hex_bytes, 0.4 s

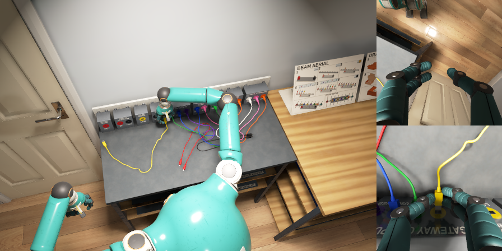R -102 1313 847, -5 100 3, -94 -3 -33, 10, tips 0 -15 145, 12 13 147, -12 11 146. L -432 1237 337, 1 100 1, -77 1 -63, 28, tips 0 23 145, 12 -22 146, -12 -22 146. Base. Camera 1384, 2 85 53, 100 -2 0

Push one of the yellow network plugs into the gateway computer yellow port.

7617EA80A800800800FFF800800800800800800800800800800800800800800800C81800800800800800800800800800800800800
